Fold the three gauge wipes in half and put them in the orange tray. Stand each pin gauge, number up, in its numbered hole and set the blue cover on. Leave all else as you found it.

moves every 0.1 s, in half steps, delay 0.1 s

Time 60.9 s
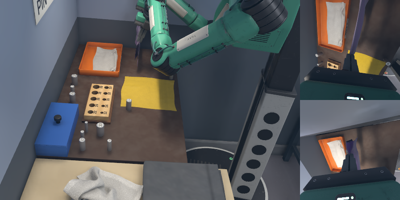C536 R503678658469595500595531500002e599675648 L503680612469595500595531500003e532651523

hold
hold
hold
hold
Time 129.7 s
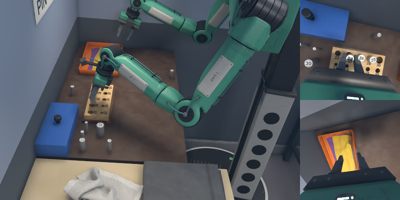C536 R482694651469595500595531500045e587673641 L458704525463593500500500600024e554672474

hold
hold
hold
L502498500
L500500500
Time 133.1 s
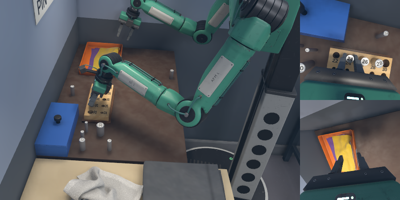C536 R482694651469595500595531500045e587673641 L457712525463593500500500600034e555673474

hold
hold
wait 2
L502492500
L502484500
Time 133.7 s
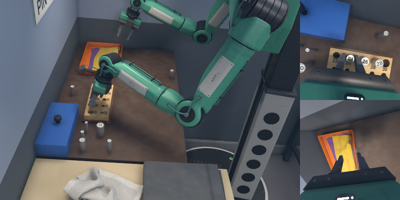C536 R482694651469595500595531500045e587673641 L457712525463593500500500600030e555673474

L502472500
L502462496
L508462479
L516470459500500500505
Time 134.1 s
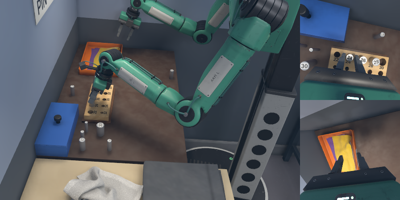C536 R482694651469595500595531500045e587673641 L457705525462593500500500600030e554672473

L522482446
L524494440500500500504
L524500438
L524500438500500500504
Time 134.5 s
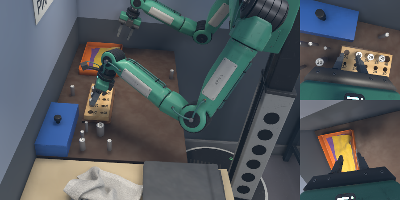C536 R482694651469595500595531500045e587673641 L462703513462593500500500600039e560673463

L525498436
L527498436500500500504
L524500440
L522502446
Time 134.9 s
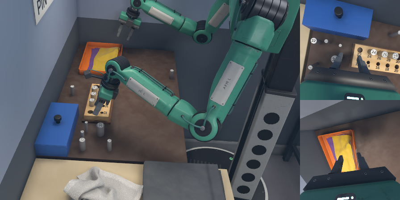C536 R482694651469595500595531500045e587673641 L467703500462593500500500600047e567672453

L517510455
L516518465
L510518477
L507514489
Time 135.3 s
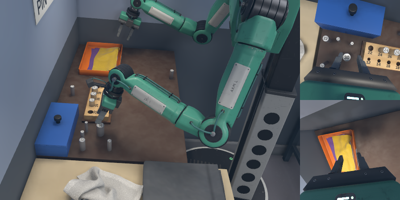C536 R482694651469595500595531500045e587673641 L470706491463593500500499600047e572671448

L505506494
hold
hold
hold
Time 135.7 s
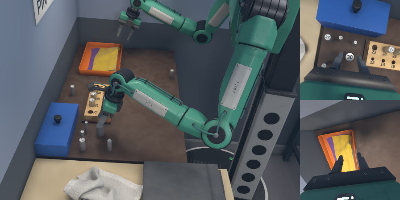C536 R482694651469595500595531500045e587673641 L470707490463593500500500600047e573671447

hold
hold
L502498502
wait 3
L502502502
L500506502
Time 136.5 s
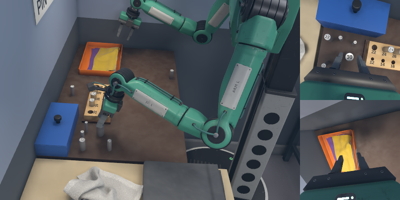C536 R482694651469595500595531500045e587673641 L470707490463593500500500600047e573671448

L500510502
L502514500498500500500
L504518500
L502518500
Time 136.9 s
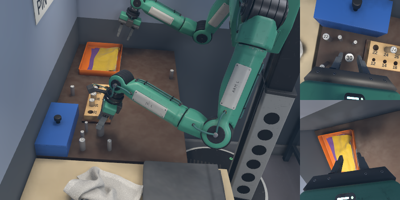C536 R482694651469595500595531500045e587673641 L470710490463593499500501600047e573672448

L502518500
L502516502
L502512500
L502508500
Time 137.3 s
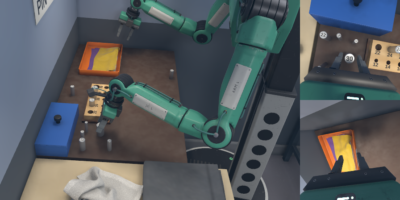C536 R482694651469595500595531500045e587673641 L470714490463593500500500600047e574672449

hold
hold
L502496498500500500473
hold
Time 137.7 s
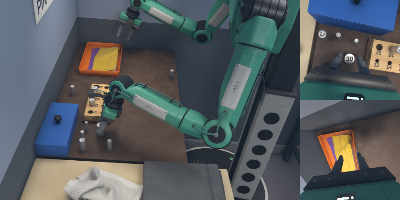C536 R482694651469595500595531500045e587673641 L470715490463593500500500600035e574672449

L500498500
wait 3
L502496500
L502492500
L502486500
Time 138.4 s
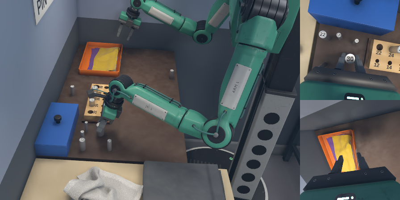C536 R482694651469595500595531500045e586673641 L470715490463593499500501600030e574672449

L502480500
L502474500502500502500
L502468500
L504460502
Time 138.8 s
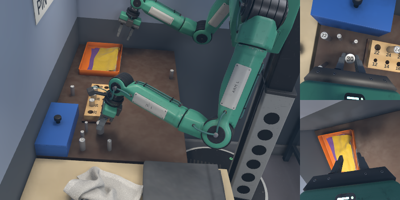C536 R482694651469595500595531500045e587673641 L470712490463593500500500600030e574672449

L502452504
L501446508
L501446512
L498458518
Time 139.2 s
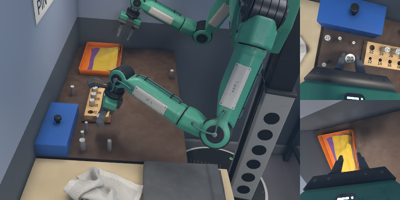C536 R482694651469595500595531500045e587673641 L470703491462593500500500600030e571671448

L498474524
L497488532
L494492540
L493496550
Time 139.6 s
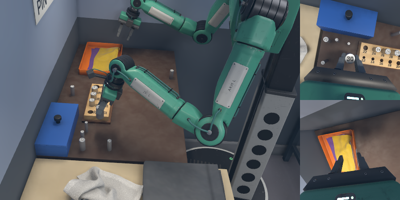C536 R482694650469595500595531500045e587673641 L469697497462593500500500600030e566671453

L492496559
L489496567
L489494571
L488494575
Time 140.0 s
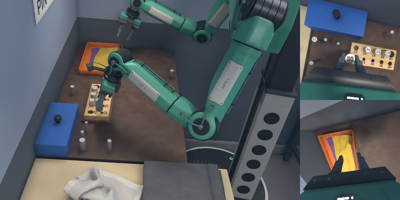C536 R482694651469595500595531500045e587673641 L466697510462593500500500600030e561673463

L488496579
L488496581
L488494581
L488494579
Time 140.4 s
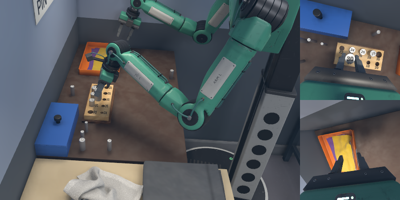C536 R482694651469595500595531500045e587673641 L463697527462593500500500600030e554673476

L488496577e466490557
L488496573e468488555
L489494569e472486555
L489494563e477486552
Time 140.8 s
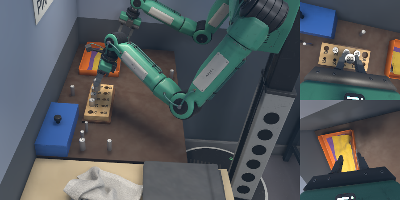C536 R482694651469595500595531500045e587673641 L460696544462593500500500600030e549671488

L492496555e479488546
L493496544
L497498534
L498502524
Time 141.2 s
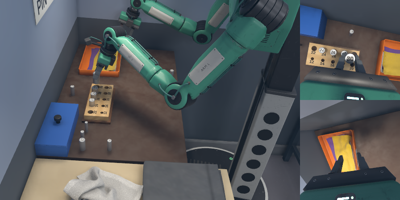C536 R482694651469595500595531500045e587673641 L458696554462593500500500600030e546669494

L498510516
L499520510
L501526508
L501524506
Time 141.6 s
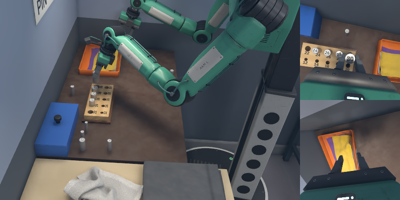C536 R482694651469595500595531500045e587673641 L457700559462593500500500600030e546669498

L502518504
L502510502
L502504500
L502500498
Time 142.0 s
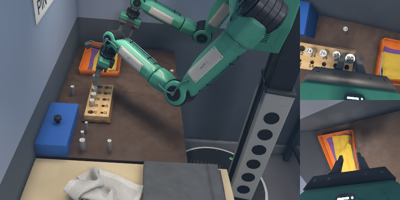C536 R482694651469595500595531500045e587673641 L457704560462593500500500600030e546669499

hold
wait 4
L502496496
hold
hold
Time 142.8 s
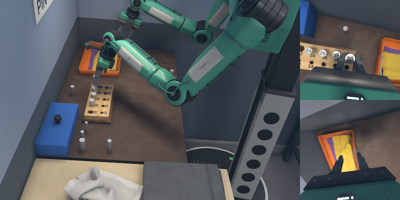C536 R482694651469595500595531500045e587673641 L457705560462593500500500600030e546669498

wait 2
L502498498
L502502498
L502504498
L502504498
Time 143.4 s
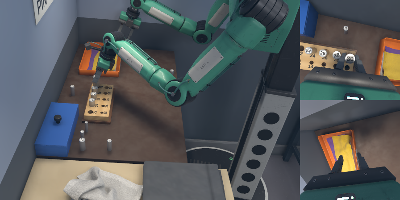C536 R482694651469595500595531500045e587673641 L457706560462593500500500600030e547669498

L502504498
L502504498
L502506498
L502508498
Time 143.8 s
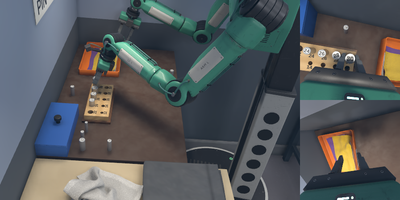C536 R482694651469595500595531500045e587673641 L457707560462593500500500600030e547670498

L502508498
L502508498
L502508498
L502506498
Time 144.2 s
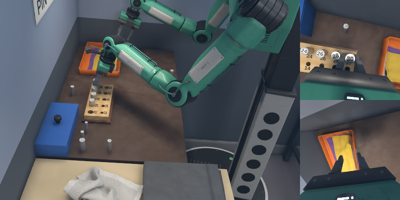C536 R482694651469595500595531500045e587673641 L457710559462593500500500600030e548670498

L502504498500498500500
L502502498
L502502498500500500500
hold
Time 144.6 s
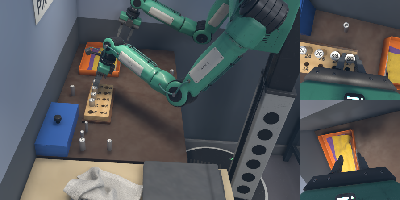C536 R482694651469595500595531500045e587673641 L457711560462593500499500600030e548670499

L502500498
L502500498
L502500498
L502500498
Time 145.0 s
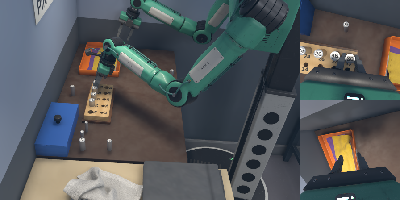C536 R482694651469595500595531500045e587673641 L457712559462593500500500600030e548670499

hold
L502502498
L502504498
L502496498
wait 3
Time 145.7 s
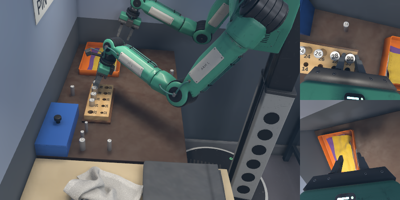C536 R482694651469595500595531500045e587673641 L457712559462593500500500600030e548670499

hold
hold
L502498498500500500510
L502498498500500500506
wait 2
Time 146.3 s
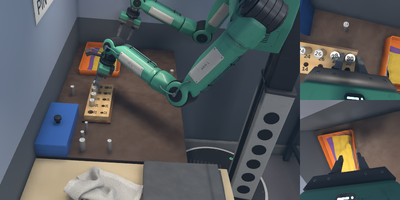C536 R482694651469595500595531500045e587673641 L457712559462593500500500600036e548670499

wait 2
L502490498
L502480498
L498466498
L494458497
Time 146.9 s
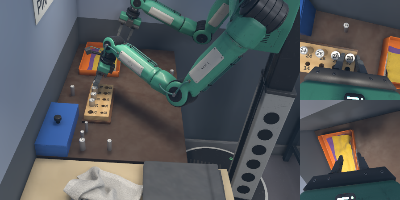C536 R482694651469595500595531500045e587673641 L457708559462593500500500600036e547670499

L475462491
L455474485
L444486480
L440494480
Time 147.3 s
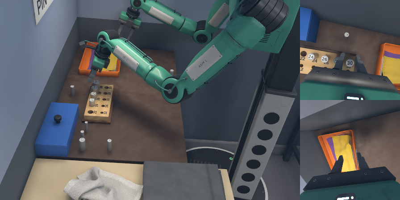C536 R482694651469595500595531500045e587673641 L448703557463593500499500600036e541666499

L440498480
L444498482
L451506483
L459516486
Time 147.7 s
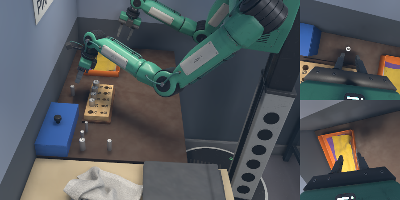C536 R482694651469595500595531500045e587673641 L437703554463593500499500600036e535661501

L473516491
L486512495
L494506495
hold
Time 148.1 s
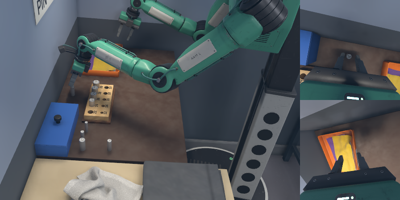C536 R482694651469595500595531500045e587673641 L432707552463593500500500600036e531658502

L502498498
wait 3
L502500498
L502504498
L502512498
